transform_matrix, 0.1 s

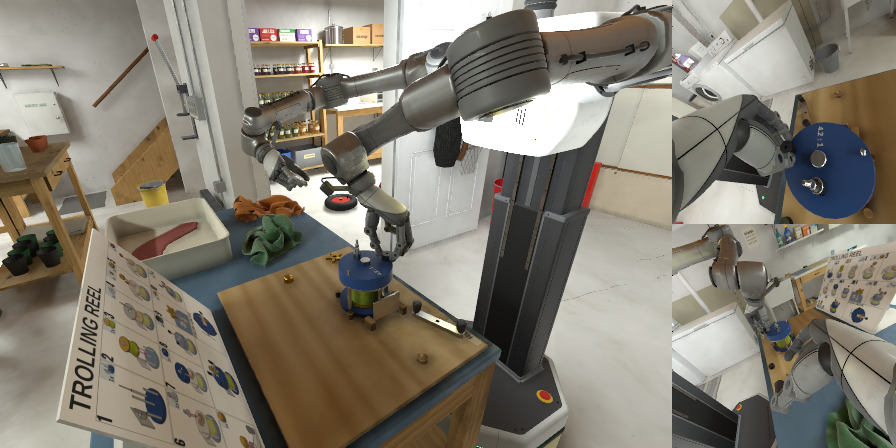R 537 -293 211, -71 41 -57, 50 87 0, 21, tips 15 24 122, 17 77 124, 7 47 80, -11 43 71. L 491 49 132, 0 -1 -100, 61 -79 0, 18, tips 16 -34 134, 25 -67 135, 7 -68 135, -11 -44 63. Base. Camera 852 558 498, -39 -82 -43, -89 45 -4
right matrix: -0.498 0.499 -0.710 0.537 0.285 0.867 0.410 -0.293 0.819 0.002 -0.573 0.211; gripper: 0.021; thumb: 0.015 0.024 0.122; index: 0.017 0.077 0.124; middle: 0.007 0.047 0.080; ring: -0.011 0.043 0.071
left matrix: 0.794 0.607 -0.003 0.491 0.607 -0.794 -0.005 0.049 -0.006 0.002 -1.000 0.132; gripper: 0.018; thumb: 0.016 -0.034 0.134; index: 0.025 -0.067 0.135; middle: 0.007 -0.068 0.135; ring: -0.011 -0.044 0.063
base: 0.000 0.000 0.000

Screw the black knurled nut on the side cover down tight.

right matrix: -0.498 0.499 -0.709 0.537 0.286 0.867 0.409 -0.292 0.819 0.001 -0.574 0.212; thumb: 0.016 0.024 0.122; ring: -0.011 0.044 0.071
left matrix: 0.972 0.237 0.001 0.491 0.237 -0.972 0.000 0.049 0.001 0.000 -1.000 0.132; gripper: 0.003; thumb: 0.016 -0.041 0.132; index: 0.025 -0.064 0.134; middle: 0.007 -0.064 0.134; ring: -0.011 -0.045 0.062
